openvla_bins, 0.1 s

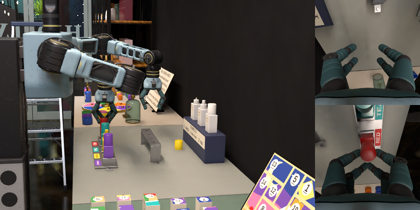R -229 61 1834, -5 96 27, -99 -2 -12, 25, tips 19 -19 129, 19 22 131, -19 4 130, -19 -5 130. L -24 4 1955, -2 98 20, -100 -1 -7, 48, tips 19 32 130, 19 -32 131, -19 -32 131, -19 32 131. Base. Camera 523, 2 -98 -19

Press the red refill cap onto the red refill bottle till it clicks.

128 130 129 128 128 128 23 128 128 128 128 128 128 128 128 128 128 128 128 128 128 128 128 128 128 109 128 128 128 128 128 128 128 128 128 128 128 128 128 128 128
